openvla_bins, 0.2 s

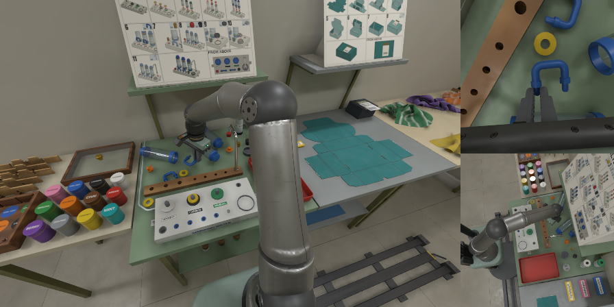R -146 21 777, -10 72 69, -81 -46 36, 8. Base. Camera 603, 0 -73 -69

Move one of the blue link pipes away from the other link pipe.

140 127 134 133 91 100 0 128 128 128
